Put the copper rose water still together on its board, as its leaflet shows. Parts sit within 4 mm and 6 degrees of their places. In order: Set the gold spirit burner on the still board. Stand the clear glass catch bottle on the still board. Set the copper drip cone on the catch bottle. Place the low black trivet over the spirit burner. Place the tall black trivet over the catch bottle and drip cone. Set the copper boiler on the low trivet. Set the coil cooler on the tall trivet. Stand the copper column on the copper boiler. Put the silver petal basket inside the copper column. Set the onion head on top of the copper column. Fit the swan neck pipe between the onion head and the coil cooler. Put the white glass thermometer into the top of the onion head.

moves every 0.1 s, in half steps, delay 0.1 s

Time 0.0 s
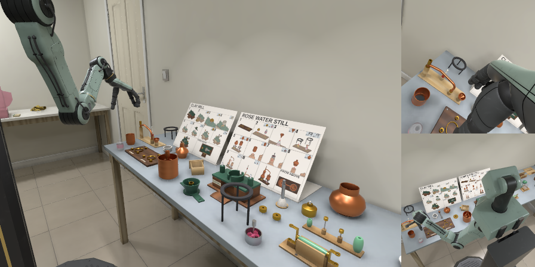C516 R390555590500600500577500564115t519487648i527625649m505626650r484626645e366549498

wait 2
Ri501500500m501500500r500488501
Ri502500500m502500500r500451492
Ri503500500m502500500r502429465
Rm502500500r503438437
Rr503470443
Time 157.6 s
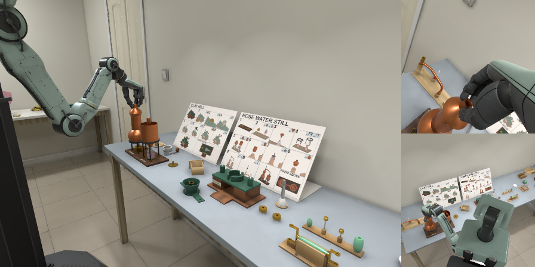C516 R408552577506599509557489581015t519539648i531573650m508574649r487552567e360560495

Rt500497500i500503500m500503500
Rt500492500i500507500m500508500r500499504
Rt500491500i500511500m500511500r500497507
Ri500508500m500507500r500497509
Ri500503500m501502500r500498508
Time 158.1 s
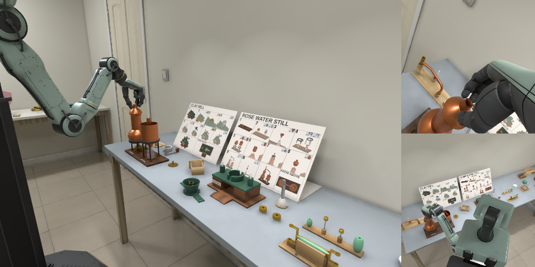C516 R408552577506599509557490581031t519532648i531582650m508583649r487550572e360560495

Rt501499500
Rr500500503
Rr500500502
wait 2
R500490500
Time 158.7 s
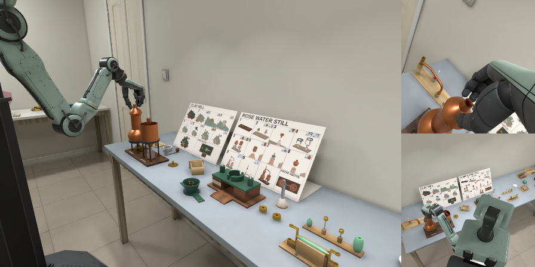C516 R408552577506599509557489581034t520530648i531583650m509583649r487548579e360560495

R500478500
R499464504
R501456512t500501500i500499500m500499500
R501464531t500500501i500501500m500501500
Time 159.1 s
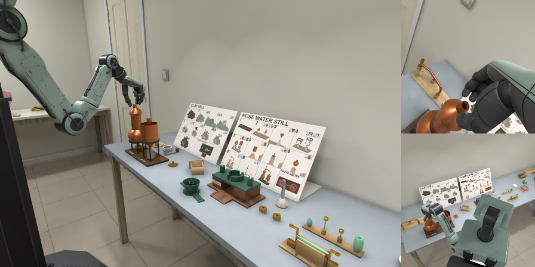C516 R408547578506599509557489581034t520530648i531583650m509583649r487548580e361558497

R500480553t500505500i500498500m500498500r500500499
R500506572503504503500t500500501i500499500m500500501r500500501
R502530578506510507500t500502499i500499500r500500501
R501550576506512507500t500508498i500497499m500497499r500500498
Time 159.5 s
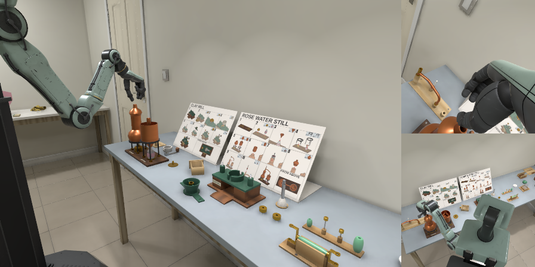C516 R408545591504599510559490580031t520532649i531581650m508582650r487548580e364553508

R502562571508514508500t500501500i500499500m500498500r500500499
R501572567511516510500t500502500m500498499
R501576566511516510500t500505499i500498500m499497499r500500498
R503576565510516508500t500498500i500500501m499500500r500500501
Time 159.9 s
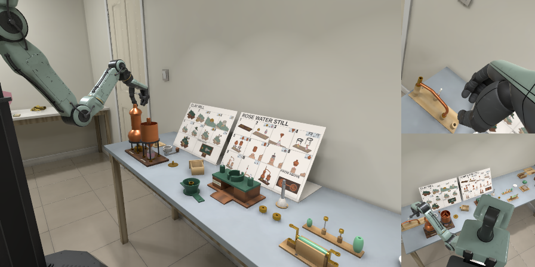C516 R408558607497599514568491573026t520535648i531580650m508580649r487548579e361552510

R502576563510516508500m500500501
R501578564512516507500i500501500
R502576561512516507500
R501570555509510504500
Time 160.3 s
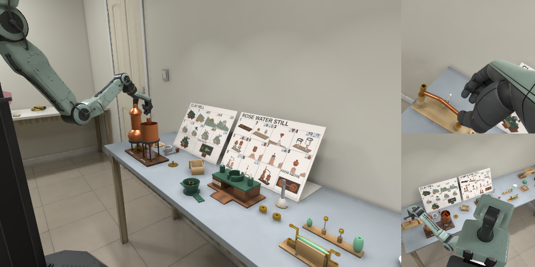C516 R409575621493598521577492564027t519533648i531580650m508580650r487548580e360551513

R501560549504506501500
R500544537
R499528523504502499500
R500514508
